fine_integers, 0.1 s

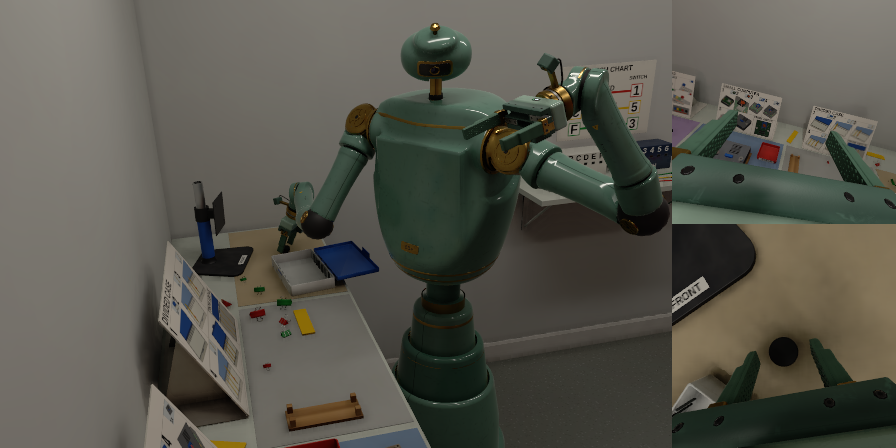R 109 -594 831, 14 -34 -93, -92 -40 0, 63. L 394 388 1403, 88 -37 -29, -41 -91 -5, 110. Base. Camera 1278 972 1658, -62 -69 -36, -73 68 -5
10867,-59410,83100,24196,-15891,4587,6252,39390,38774,140326,23095,-5383,17310,11000,0,0,0

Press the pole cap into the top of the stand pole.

11049,-59728,82174,24180,-15886,4595,6252,39408,38755,140335,23100,-5382,17314,11000,1,0,-2
